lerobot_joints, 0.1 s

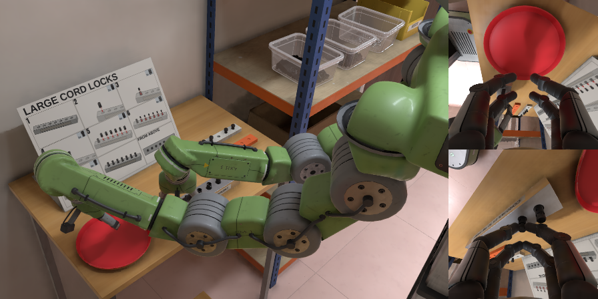R joints -45 39 12 54 104 133 129, 547 119 64, 28 -34 -90, 77 64 0, 7, tips 18 -13 146, 18 10 145, -18 4 146, -18 -6 146. L joints 23 35 23 51 143 154 -74, 606 303 105, 3 -45 -89, 100 7 0, 21, tips 18 19 146, 18 -19 146, -18 -18 146, -18 19 147. Torso joints 676. Base. Camera -24 780 943, 42 -64 -64, -81 -58 4
{"right_j1.pos": -45.3, "right_j2.pos": 38.8, "right_j3.pos": 11.7, "right_j4.pos": 53.9, "right_j5.pos": 104.0, "right_j6.pos": 133.4, "right_j7.pos": 129.4, "right_grip.pos": 6, "right_thumb_x.pos": 18.3, "right_thumb_y.pos": -13.0, "right_thumb_z.pos": 145.7, "right_index_x.pos": 18.4, "right_index_y.pos": 10.3, "right_index_z.pos": 145.4, "right_middle_x.pos": -18.4, "right_middle_y.pos": 4.0, "right_middle_z.pos": 145.9, "right_ring_x.pos": -18.4, "right_ring_y.pos": -6.1, "right_ring_z.pos": 145.7, "left_j1.pos": 22.8, "left_j2.pos": 35.3, "left_j3.pos": 22.9, "left_j4.pos": 50.5, "left_j5.pos": 143.1, "left_j6.pos": 153.9, "left_j7.pos": -73.5, "left_grip.pos": 17, "left_thumb_x.pos": 18.3, "left_thumb_y.pos": 18.5, "left_thumb_z.pos": 146.1, "left_index_x.pos": 18.4, "left_index_y.pos": -18.9, "left_index_z.pos": 146.2, "left_middle_x.pos": -18.4, "left_middle_y.pos": -18.4, "left_middle_z.pos": 146.4, "left_ring_x.pos": -18.4, "left_ring_y.pos": 18.8, "left_ring_z.pos": 146.6, "t1.pos": 675.6, "forward.pos": 0.0, "left.pos": 0.0, "turn_left.pos": 0.0}

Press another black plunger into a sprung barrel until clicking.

{"right_j1.pos": -45.2, "right_j2.pos": 38.9, "right_j3.pos": 11.3, "right_j4.pos": 53.7, "right_j5.pos": 104.4, "right_j6.pos": 132.8, "right_j7.pos": 129.9, "right_grip.pos": 0, "right_thumb_x.pos": 18.5, "right_thumb_y.pos": 2.0, "right_thumb_z.pos": 138.2, "right_index_x.pos": 18.4, "right_index_y.pos": -11.7, "right_index_z.pos": 135.5, "right_middle_x.pos": -18.4, "right_middle_y.pos": -20.1, "right_middle_z.pos": 131.7, "right_ring_x.pos": -18.4, "right_ring_y.pos": 16.3, "right_ring_z.pos": 132.9, "left_j1.pos": 22.8, "left_j2.pos": 35.6, "left_j3.pos": 22.7, "left_j4.pos": 50.4, "left_j5.pos": 143.3, "left_j6.pos": 153.7, "left_j7.pos": -73.4, "left_grip.pos": 17, "left_thumb_x.pos": 18.3, "left_thumb_y.pos": 19.1, "left_thumb_z.pos": 146.0, "left_index_x.pos": 18.4, "left_index_y.pos": -19.1, "left_index_z.pos": 146.3, "left_middle_x.pos": -18.4, "left_middle_y.pos": -18.2, "left_middle_z.pos": 146.7, "left_ring_x.pos": -18.4, "left_ring_y.pos": 18.9, "left_ring_z.pos": 146.6, "t1.pos": 675.4, "forward.pos": -0.1, "left.pos": -0.1, "turn_left.pos": 0.0}
